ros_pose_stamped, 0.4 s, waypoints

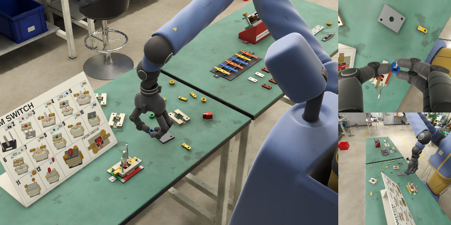R 589 82 118, -1 0 -100, -93 -37 1, 10, tips 0 -18 158, 15 14 160, -15 14 160. Base. Camera -404 939 1236, 57 -54 -62, -69 -72 0
pose: {position: {x: 0.5887, y: 0.0816, z: 0.1177}, orientation: {x: 0.826, y: -0.563, z: -0.003, w: 0.005}}
gripper: {position: 0.0096}
thumb: {thumb_x: 0.0000, thumb_y: -0.0180, thumb_z: 0.1579}
index: {index_x: 0.0152, index_y: 0.0143, index_z: 0.1601}
middle: {middle_x: -0.0152, middle_y: 0.0140, middle_z: 0.1604}
base: {forward: 0.0000, left: 0.0000, turn_left: 0.000}

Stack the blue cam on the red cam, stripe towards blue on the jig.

pose: {position: {x: 0.6051, y: 0.1977, z: 0.1024}, orientation: {x: 0.797, y: -0.604, z: -0.003, w: 0.001}}
gripper: {position: 0.0000}
thumb: {thumb_x: 0.0000, thumb_y: -0.0136, thumb_z: 0.1564}
index: {index_x: 0.0152, index_y: 0.0093, index_z: 0.1572}
middle: {middle_x: -0.0152, middle_y: 0.0087, middle_z: 0.1578}
